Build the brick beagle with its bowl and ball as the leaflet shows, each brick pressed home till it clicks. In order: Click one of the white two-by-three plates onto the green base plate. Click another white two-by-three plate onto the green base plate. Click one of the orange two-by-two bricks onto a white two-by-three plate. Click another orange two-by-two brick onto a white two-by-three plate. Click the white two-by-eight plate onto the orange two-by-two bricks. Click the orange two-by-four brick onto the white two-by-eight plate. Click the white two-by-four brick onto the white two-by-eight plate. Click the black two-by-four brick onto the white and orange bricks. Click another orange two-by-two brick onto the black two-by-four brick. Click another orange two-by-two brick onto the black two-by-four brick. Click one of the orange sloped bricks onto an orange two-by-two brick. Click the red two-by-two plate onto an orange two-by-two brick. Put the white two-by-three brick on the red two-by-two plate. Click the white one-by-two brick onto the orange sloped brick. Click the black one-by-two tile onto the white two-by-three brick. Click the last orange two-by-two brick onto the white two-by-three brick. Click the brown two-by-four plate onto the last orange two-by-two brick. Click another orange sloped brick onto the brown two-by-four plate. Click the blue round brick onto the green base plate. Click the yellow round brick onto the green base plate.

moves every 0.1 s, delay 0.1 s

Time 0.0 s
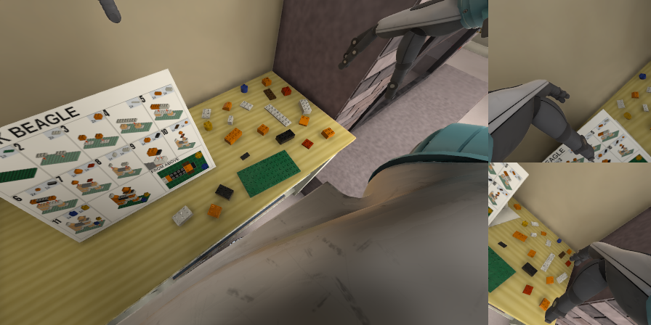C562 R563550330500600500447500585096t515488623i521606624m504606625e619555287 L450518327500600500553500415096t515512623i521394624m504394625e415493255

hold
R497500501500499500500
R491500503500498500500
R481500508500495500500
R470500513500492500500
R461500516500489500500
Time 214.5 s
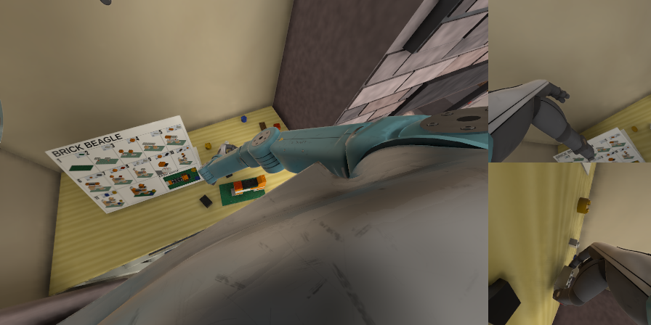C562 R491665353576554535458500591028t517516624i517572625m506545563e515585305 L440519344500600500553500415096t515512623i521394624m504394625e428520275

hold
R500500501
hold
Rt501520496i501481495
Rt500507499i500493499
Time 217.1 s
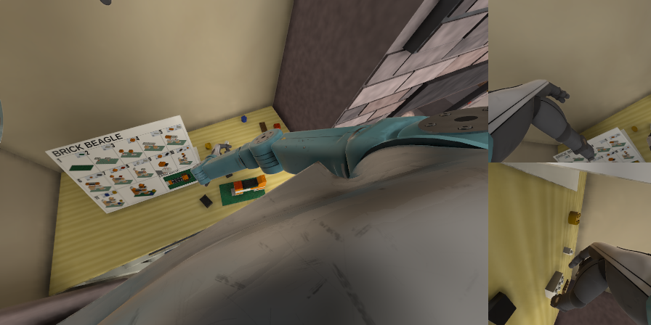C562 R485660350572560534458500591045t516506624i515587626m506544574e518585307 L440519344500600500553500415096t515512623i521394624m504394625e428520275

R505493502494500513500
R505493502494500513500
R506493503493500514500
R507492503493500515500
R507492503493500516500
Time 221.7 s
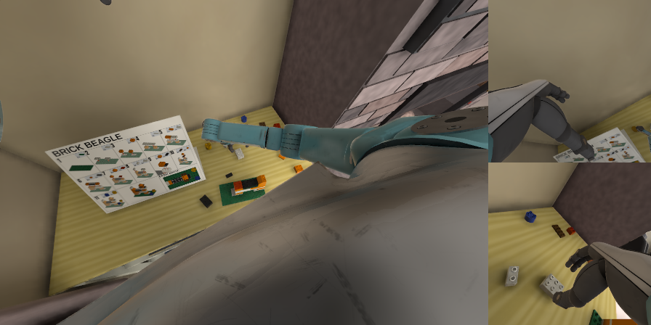C562 R493653353500600500589500546056t515512624i523582625m507582625e535587314 L440519344500600500553500415096t515512623i521394624m504394625e428519275

R500505500
R500503500
hold
hold
hold
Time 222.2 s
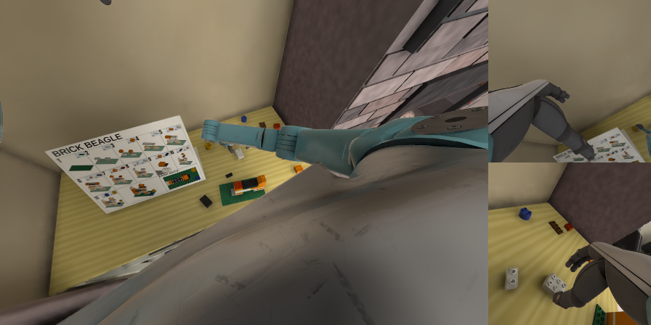C562 R493656353500600501591500541056t515512624i523582625m507582625e533587313 L440519344500600500553500415096t515512623i521394624m504394625e428520275

R500507499t500505500i500495500m500495500
R500513499
R500515499t500505500i500495500m500495500
R500514500t500504500i500496500m500495500
R500513500t500504500i500496500m500495500
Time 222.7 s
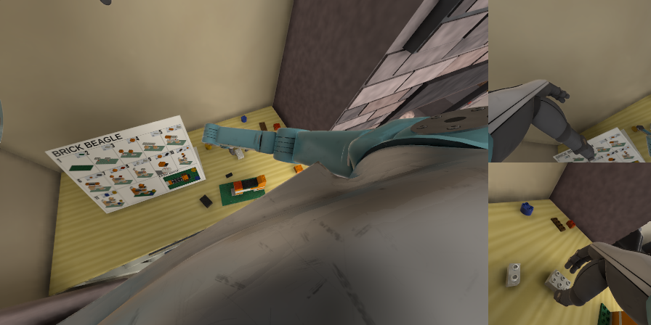C562 R493661353500600500591500541046t515516624i523577625m507577625e531588312 L440519344500600500553500415096t515512623i521394624m504394625e428520275

R500510500500500500500i500496500m500495500
R500506500t500504500i500496500m500495500
R499503500i500496500m500495500
R500502500t500504500m500495500
Rt500504500i500497500m500495500
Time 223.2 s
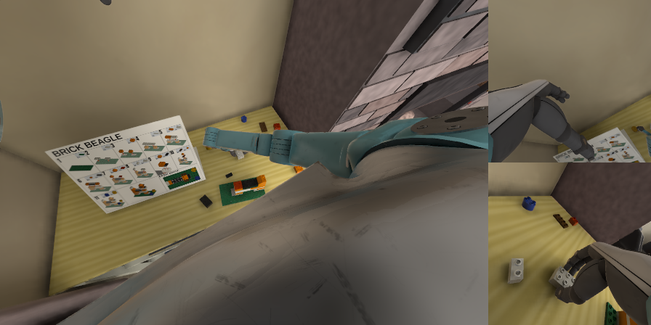C562 R493665353500600500591500541034t515521624i523571625m507569625e528588310 L440519344500600500553500415096t515512623i521394624m504394625e428520275

Rt500504500i500497500m500495500
Rt500499500i500497500m499500500
Ri500497501m500501500
Ri500497501
R500499500i500496500e501497504
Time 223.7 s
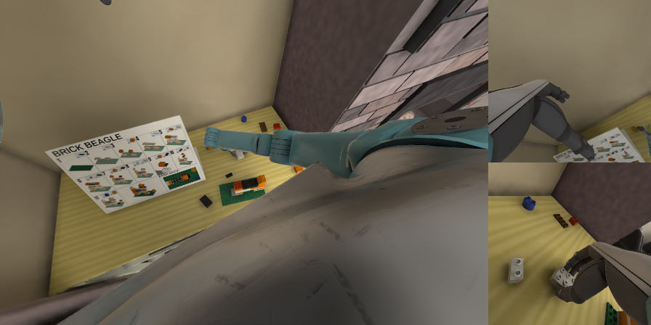C562 R493665353500600500591500541031t515522624i523567626m506568626e528588310 L440519344500600500553500415096t515512623i521394624m504394625e428520275

R500493500t500505499i500498499m500497499
R500486499500498500500t501514497i499494498m500493498
R499480492500493500500t502523494i499491497m499490496
R499477483500486500500t502524494i499489497m499490496
R499477474500478500500i499488497m499489496
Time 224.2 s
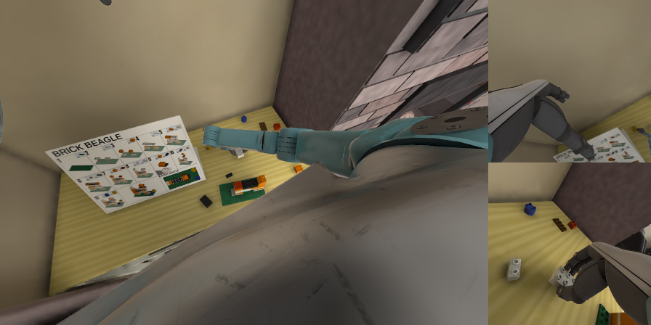C562 R493658350500600501588500548027t515524624i524566625m506566625e533588312 L440519344500600500553500415096t515512623i521394624m504394625e428520275

R499479467499473500500i498488496
R499481464499471499500
R499482464500470499500
R498482465500470500500e522495506
R498482464499470500500e519493508
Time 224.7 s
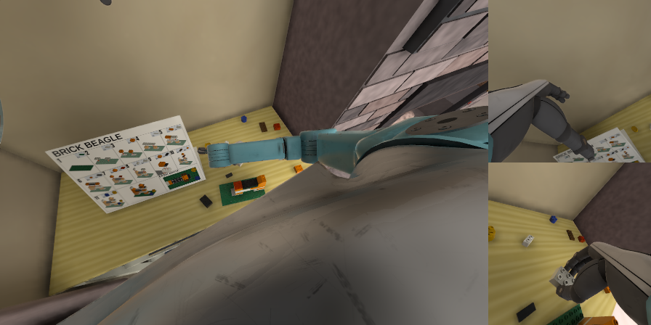C562 R492647333500600501553499585026t515524624i523565625m506565625e550590313 L440519344500600500553500415096t515512623i521394624m504394625e428520275

R498482465499471500500e516493507
R498482465499471500500e513494506
R498484466500471500500e510493506
R498487468500473500500
R499492472500477499500
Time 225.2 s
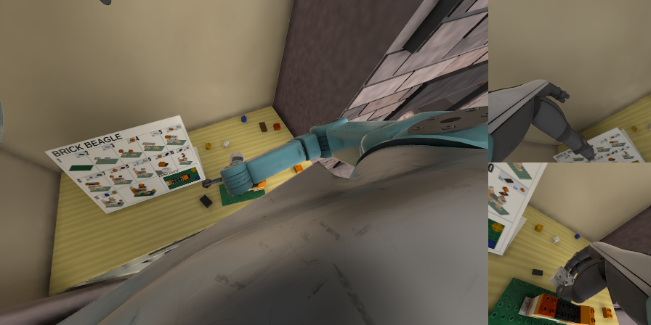C562 R491638314500600501501499600026t515524624i523565625m506565625e558586317 L440519344500600500553500415096t515512623i521394624m504394625e428520275

R499498478499481499500
R499506487499489500500
R499512494500495501500
R500511498500499500500
R500505500
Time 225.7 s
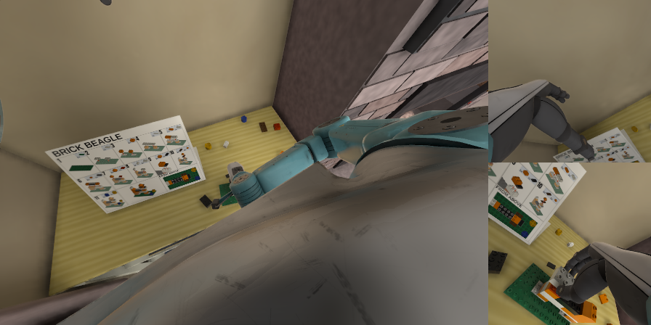C562 R491640305500600501477499597026t515524624i523565625m506565625e560585317 L440519344500600500553500415096t515512623i521394624m504394625e428520275

R500502500
R500501500
hold
hold
Rt501523493i499489497
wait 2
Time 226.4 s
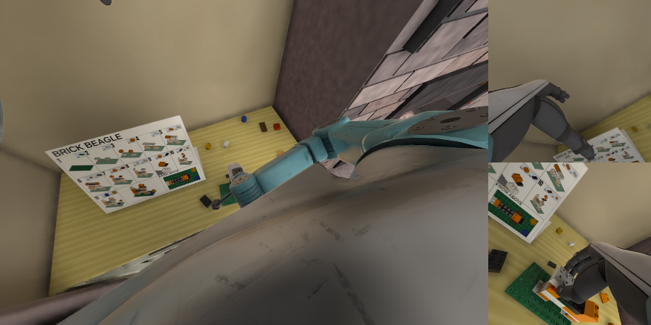C562 R491641305500600500477500597026t515524624i523565625m506565625e560586316 L440519344500600500553500415096t515512623i521394624m504394625e428520275

R499503500500499500500
R498506499
R499506500500499500500
R500504501
R501503502
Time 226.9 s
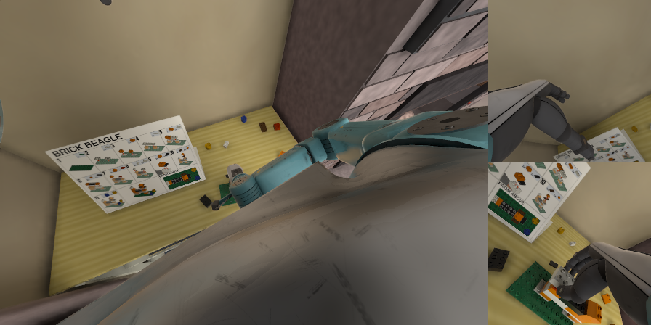C562 R491643306500600500476500597026t515525624i523566625m506566625e560586316 L440519344500600500553500415096t515512623i521394624m504394625e428520275

R501503502
R500502501500499500500
R499501500
R500500499500501500500
R501501499e498499501
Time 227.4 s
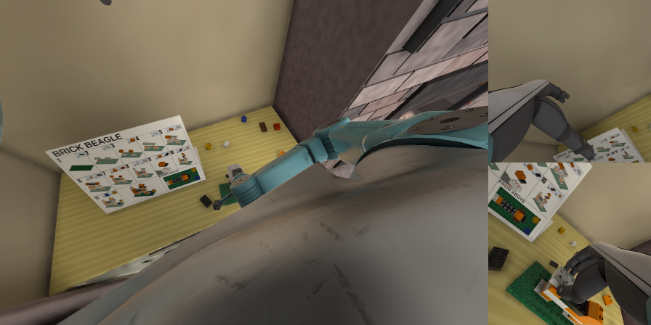C562 R491643306500600500475500597026t515525624i523566625m506565625e561586316 L440519344500600500553500415096t515512623i521394624m504394625e428520275

R501504500
R500507500
R500509500
R501509500
R501508500
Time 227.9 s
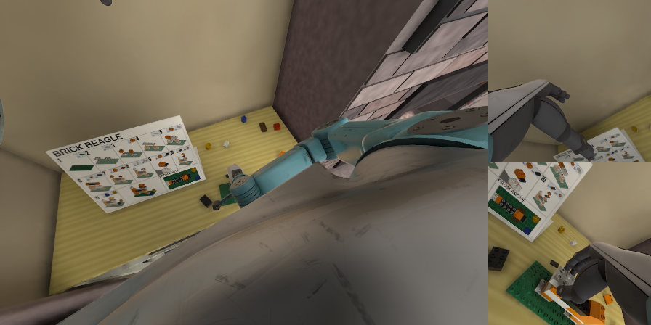C562 R490645306500600501476499597026t515524624i523565625m506565624e560586316 L440519344500600500553500415096t515512623i521394624m504394625e427520275

hold
R501504500
R501501500
R501501500
hold
